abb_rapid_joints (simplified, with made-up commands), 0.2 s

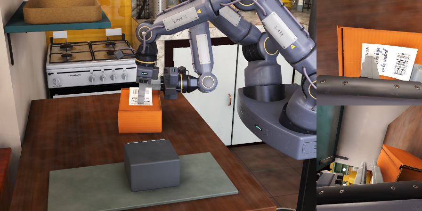R joints -14 55 5 126 27 -97 47, 538 -121 107, 98 -19 0, -6 -34 -94, 12. L joints -36 53 -16 70 -9 59 19, 562 -23 87, 13 -3 -99, -19 -98 0, 0. Torso joints 488. Base. Camera 763 1157 540, -20 -91 -37, -98 22 -1
T_ROB_R: MoveAbsJ [-13.8,55.4,5.1,126.0,26.5,-96.8,46.9], v10, fine, tool0;
T_ROB_R: g_MoveTo 12.2;
T_ROB_L: MoveAbsJ [-36.3,53.5,-15.8,70.1,-8.6,58.9,19.0], v10, fine, tool0;
T_ROB_L: g_MoveTo 0.0;
Set_torso [488.3];
Set_base [0.0,0.0,0.0];

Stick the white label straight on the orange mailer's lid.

T_ROB_R: MoveAbsJ [-12.2,52.7,3.8,128.4,24.4,-96.1,47.8], v100, fine, tool0;
T_ROB_L: MoveAbsJ [-37.8,52.6,-16.1,70.2,-9.0,59.2,20.1], v60, fine, tool0;
T_ROB_L: g_MoveTo 28.0;
Set_base [0.0,0.1,0.0];
